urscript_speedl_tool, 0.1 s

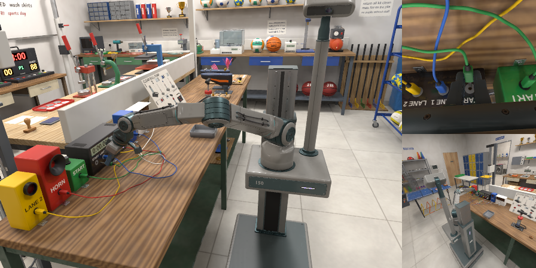R -415 555 1044, -54 83 15, -26 1 -97, 13. Base. Camera 618, -1 39 92, 100 4 0

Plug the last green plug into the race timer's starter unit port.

speedl(in_tool([-0.037, -0.002, 0.034, 0.00, 0.00, 0.00]), a=5)
rq_move(255)
set_base([0.000, 0.000, 0.00])
